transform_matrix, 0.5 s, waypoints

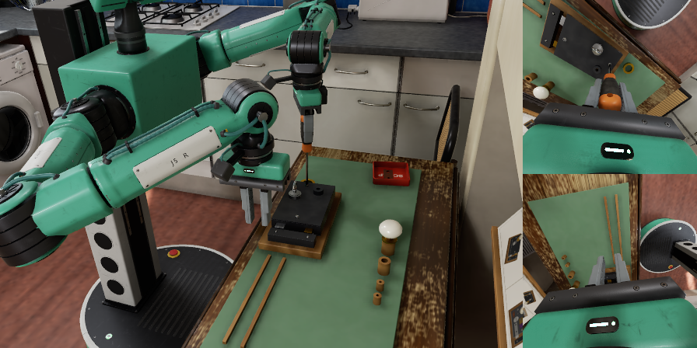R 517 -373 973, 1 0 -100, -100 -3 -1, 19. L 502 -2 957, 0 0 -100, -43 90 0, 31. Base. Camera 785 -1013 1469, -32 80 -51, 94 35 -5
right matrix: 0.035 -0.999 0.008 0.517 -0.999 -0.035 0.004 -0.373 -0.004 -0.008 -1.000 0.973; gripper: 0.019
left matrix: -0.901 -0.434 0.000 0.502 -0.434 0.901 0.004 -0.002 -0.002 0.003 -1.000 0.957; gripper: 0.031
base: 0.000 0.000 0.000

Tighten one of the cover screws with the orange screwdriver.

right matrix: 0.035 -0.999 0.008 0.518 -0.999 -0.035 0.004 -0.373 -0.003 -0.008 -1.000 0.972
left matrix: -0.933 -0.360 0.001 0.502 -0.360 0.933 0.001 -0.002 -0.001 0.001 -1.000 0.957; gripper: 0.000
